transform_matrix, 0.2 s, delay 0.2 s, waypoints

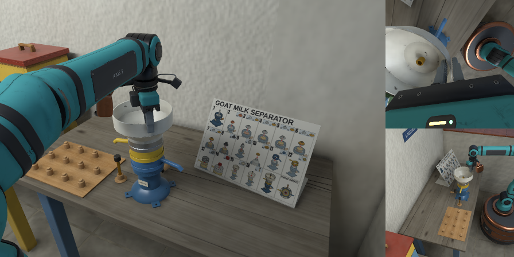R 494 75 318, 0 0 -100, -72 -69 0, 14. Camera -103 -332 724, 79 35 -50, 41 -91 0
matrix: 0.694 -0.720 0.000 0.494 -0.720 -0.694 0.001 0.075 -0.001 0.000 -1.000 0.318; gripper: 0.014

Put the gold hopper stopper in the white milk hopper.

matrix: 0.695 -0.719 -0.001 0.491 -0.719 -0.695 -0.002 0.107 0.001 0.002 -1.000 0.388; gripper: 0.046
